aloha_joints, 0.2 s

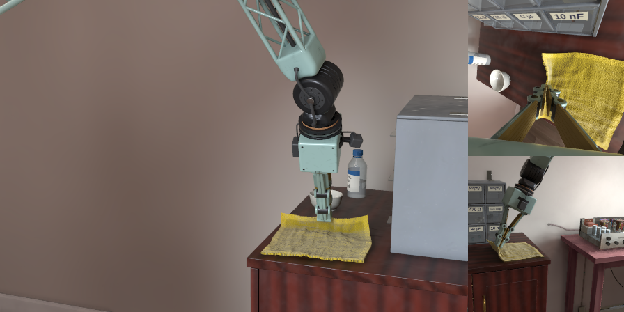R joints 49 54 93 52 27 -11, 733 -628 857, 44 4 -90, -89 -11 -44, 2. Torso joints 151. Camera -676 -931 1286, 92 34 -20, 35 -94 -1
[0.858, 0.939, 1.615, 0.899, 0.477, -0.192, 0.01, 0.151]

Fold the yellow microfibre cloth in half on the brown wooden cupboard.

[0.922, 0.931, 1.693, 1.199, 0.523, -0.534, 0.02, 0.151]
